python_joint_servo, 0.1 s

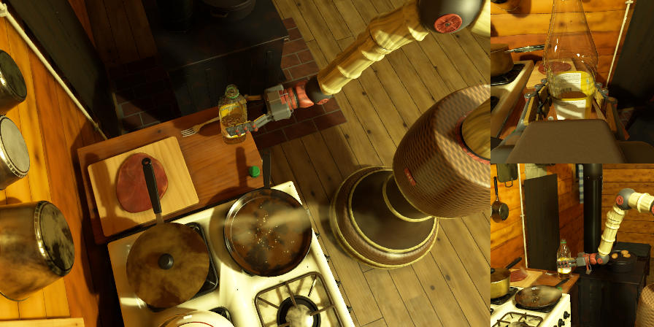R joints 35 23 52 83 -32 -57 11, 716 -326 99, 96 -13 -25, -13 -99 1, 74. Torso joints 303. Camera 862 211 1081, -13 -36 -92, -94 34 0
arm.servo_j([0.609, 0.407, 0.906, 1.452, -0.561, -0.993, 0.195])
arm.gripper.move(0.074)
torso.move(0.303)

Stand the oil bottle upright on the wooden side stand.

arm.servo_j([0.612, 0.425, 0.909, 1.441, -0.565, -1.001, 0.191])
arm.gripper.move(0.071)
